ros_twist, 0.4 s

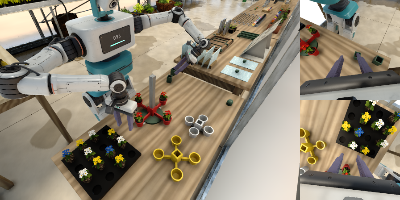R 416 -239 159, 0 0 -100, -97 -26 0, 53. L 324 362 135, -49 -39 -78, -62 78 0, 54. Base. Camera 787 -501 749, -46 56 -69, 77 64 0

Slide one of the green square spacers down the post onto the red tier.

right_twist: {linear: {x: 0.043, y: -0.204, z: 0.019}, angular: {x: 0.00, y: 0.00, z: 0.00}}
right_gripper: {position: 0.053}
left_twist: {linear: {x: -0.084, y: 0.026, z: -0.075}, angular: {x: -0.12, y: 0.22, z: -0.90}}
left_gripper: {position: 0.054}
cmd_vel: {linear: {x: 0.000, y: 0.000}, angular: {z: 0.000}}
